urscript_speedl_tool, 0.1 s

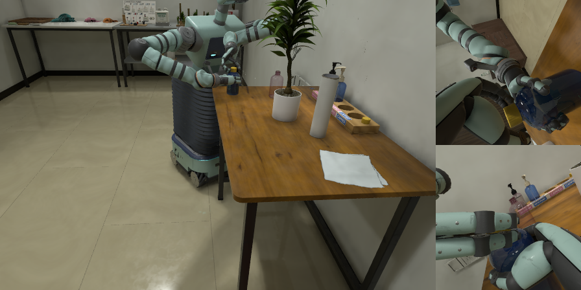R 91 380 1330, 42 21 89, 91 0 -42, 33, tips 16 17 102, 17 64 103, 4 63 105. L 84 329 1311, 50 53 -68, 81 0 59, 48, tips 13 -9 104, 20 -70 105, 6 -70 105. Base. Camera 1180, 1 49 87, 100 -2 0

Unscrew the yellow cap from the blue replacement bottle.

speedl(in_tool([0.000, 0.000, 0.000, 0.00, 0.00, 0.00]), a=5) # right
rq_move(196) # right
set_thumb([0.000, 0.000, 0.000]) # right
set_index([0.000, 0.000, 0.000]) # right
set_middle([0.000, 0.000, 0.000]) # right
speedl(in_tool([-0.001, 0.010, 0.002, 1.34, 0.01, 0.80]), a=5) # left
rq_move(103) # left
set_thumb([0.000, 0.000, 0.000]) # left
set_index([0.000, 0.000, 0.000]) # left
set_middle([0.000, 0.000, 0.000]) # left
set_base([0.000, 0.000, 0.00])
